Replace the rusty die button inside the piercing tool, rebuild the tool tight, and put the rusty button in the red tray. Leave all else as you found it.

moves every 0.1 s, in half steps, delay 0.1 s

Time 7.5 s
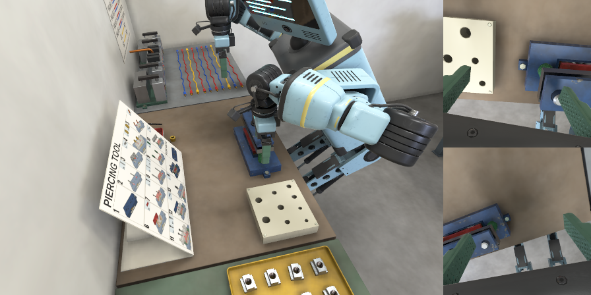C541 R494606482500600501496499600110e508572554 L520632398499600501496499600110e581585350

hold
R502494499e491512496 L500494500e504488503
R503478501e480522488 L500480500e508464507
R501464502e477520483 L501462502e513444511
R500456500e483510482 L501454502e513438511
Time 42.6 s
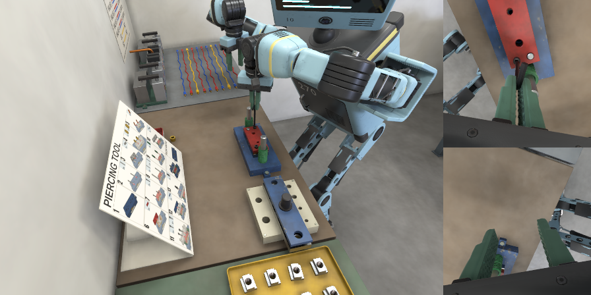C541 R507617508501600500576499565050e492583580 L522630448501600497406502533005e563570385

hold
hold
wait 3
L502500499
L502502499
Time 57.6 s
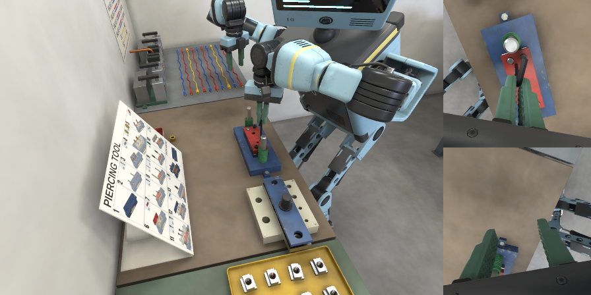C541 R507617508501600500576499565050e492583580 L524628423497599488405501533005e575573370

hold
hold
L494502497
L486506492499498503500
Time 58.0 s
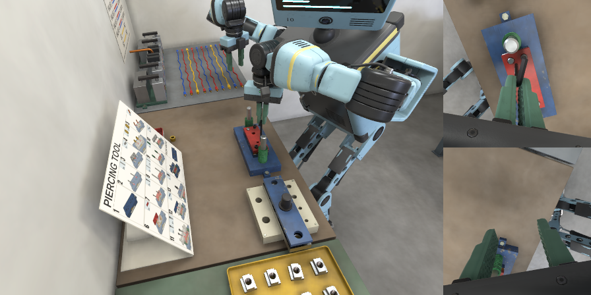C541 R507617508501600500576499565050e492583580 L524628423498599488405502533005e575573370

L483510489
L484508491
L488506495498500501500
L495506498
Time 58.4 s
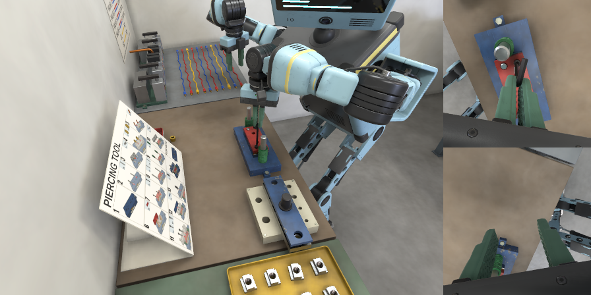C541 R507617508501600500576499565050e492583580 L521629421497599487405501532005e574575370

L500504500
hold
hold
hold
L500502500e503494501
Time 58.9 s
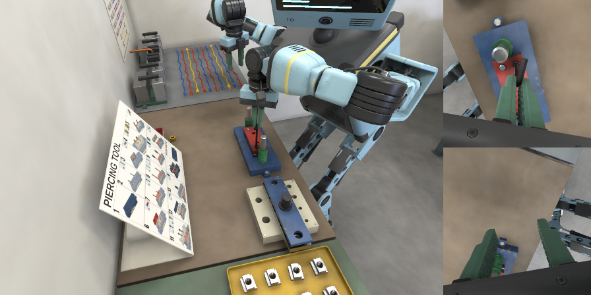C541 R507617508501600500576499565050e492583580 L521630421497599487405501532005e574575371

hold
L500504500
L500504500
L500506500
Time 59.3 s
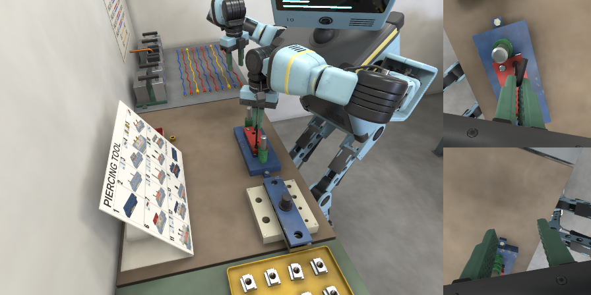C541 R507617508501600500576499565050e492583580 L521631421497599487405501532005e574574371

L498508501
L498508501
hold
hold
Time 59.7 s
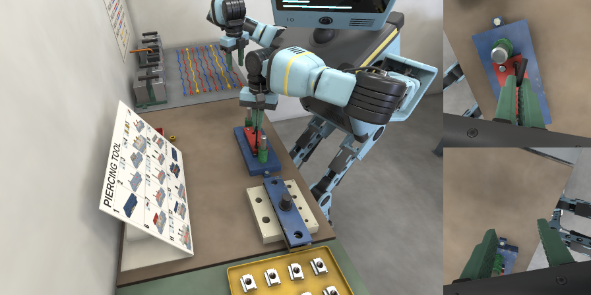C541 R507617508501600500576499565050e492583580 L521632421497599487405501532005e574575371

L500500500500500500540
L500500500500500500540
L500500500501500502538
hold
